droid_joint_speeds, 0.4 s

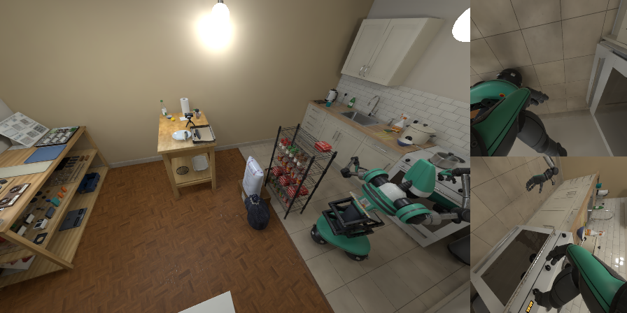R joints 133 14 -47 88 77 -100 -39, 578 21 1042, 68 -17 -72, -3 97 -25, 65, tips 15 7 124, 24 88 125, 6 86 125, -10 40 66, -21 40 59. L joints 5 45 50 84 94 -104 109, 431 519 611, 63 -76 -14, 27 5 96, 96, tips 15 12 123, 21 -104 125, 4 -106 125, -12 -107 121, -28 -104 102. Torso joints 20. Base. Camera -1372 -791 1978, 8 77 -63, 100 -6 5

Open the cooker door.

[-0.46, 0.26, 0.04, 0.26, -0.36, 0.49, 0.37, 0.54, 0.000, 0.017, -0.001, 0.000, -0.014, 0.000, 0.000, -0.013, -0.001, 0.000, 0.001, -0.002, 0.000, 0.000, 0.000, 0.00, 0.00, 0.00, 0.00, 0.00, 0.00, 0.00, 0.00, 0.000, 0.000, 0.000, 0.000, 0.000, 0.000, 0.000, 0.000, 0.000, 0.000, 0.000, 0.000, 0.000, 0.000, 0.000, 0.001, 0.000, 0.000, 0.000]
